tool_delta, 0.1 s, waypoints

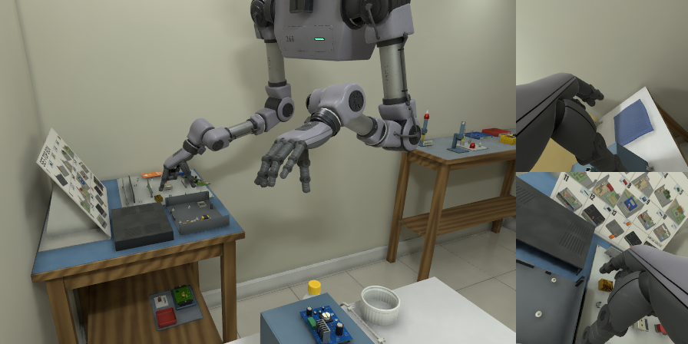R -290 500 1222, 0 100 0, -98 0 -19, 71, tips 15 -12 123, 26 103 125, 5 44 74, -11 40 66, -27 38 59. L 56 273 681, -18 93 -33, 80 34 50, 96, tips 15 12 123, 26 -105 124, 5 -106 125, -16 -106 122, -40 -102 103. Base. Camera 566, 0 34 94, 100 -1 0

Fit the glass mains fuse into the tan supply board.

R440539489473505519482t500515501i499489500m500500499r500500499l499500500 L500500500501500501500t500500500i500500500m500500500 B500500500
